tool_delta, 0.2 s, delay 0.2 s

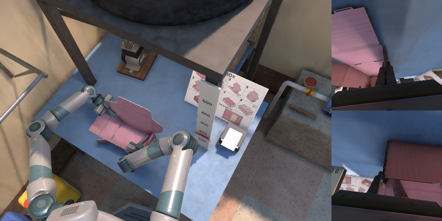R -187 1503 561, 39 58 71, -87 -2 50, 35. L -369 1519 698, 61 70 -36, 51 0 86, 3. Base. Camera 1548, -6 89 44, 100 7 0

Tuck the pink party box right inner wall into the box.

R502496505502501499498 L504499505502500501497 B500500500
